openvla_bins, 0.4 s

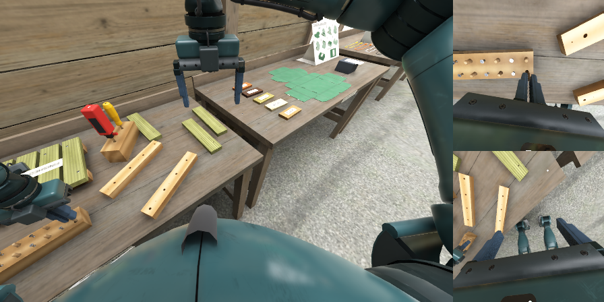R -35 -123 360, 0 68 73, 99 -9 8, 110. L -430 176 409, 0 67 74, 88 -35 32, 6. Base. Camera 498, 0 -68 -73

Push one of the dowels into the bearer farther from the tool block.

128 128 128 128 128 128 255 185 115 132 127 114 114 0 128 128 128
